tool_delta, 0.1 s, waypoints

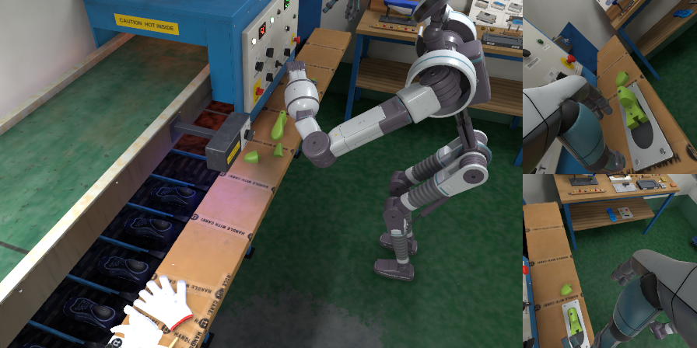R 342 783 1944, -44 90 2, 82 39 42, 119, tips 21 -14 152, 30 130 154, 6 130 155. L 164 1156 1877, -16 97 19, -25 15 -96, 75, tips 21 -10 153, 30 -105 155, 5 -106 155. Base. Camera 1274, 0 67 74, 100 0 0

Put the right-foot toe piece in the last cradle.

R500500501500501499500t500500500m500500500 L466627489506492483501t500500500i500500500m500500500 B500500500
